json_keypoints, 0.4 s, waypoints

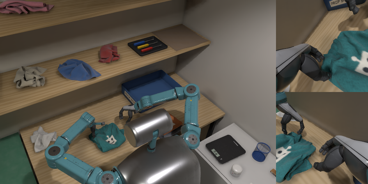R 545 -100 90, -8 37 -93, 97 25 2, 38, tips 15 20 124, 21 73 125, 4 74 125. L 580 110 49, -16 -1 -99, -93 33 15, 51, tips 15 -14 125, 21 -80 126, 4 -80 125. Base. Camera -443 471 1311, 63 -43 -65, -53 -85 4
{"right": {"points": [554.0, -144.6, 201.5, 516.3, -107.6, 89.8, 572.8, -93.0, 90.9], "thumb": [15.3, 20.2, 124.0], "index": [21.1, 73.4, 125.3], "middle": [4.0, 73.9, 125.2]}, "left": {"points": [599.3, 110.2, 167.7, 547.1, 121.2, 54.5, 613.6, 97.8, 44.0], "thumb": [15.2, -13.6, 124.6], "index": [20.8, -80.1, 125.7], "middle": [4.1, -79.8, 125.3]}, "base": [0.0, 0.0, 0.000]}

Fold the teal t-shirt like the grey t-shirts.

{"right": {"points": [534.0, -163.1, 180.9, 500.2, -110.2, 74.5, 556.1, -93.4, 81.3], "thumb": [15.5, 19.8, 124.0], "index": [21.1, 73.6, 125.3], "middle": [4.0, 73.9, 125.0]}, "left": {"points": [613.8, 92.0, 200.1, 554.9, 108.5, 90.9, 619.9, 83.3, 75.4], "thumb": [15.3, -13.7, 124.6], "index": [20.9, -80.9, 125.4]}}
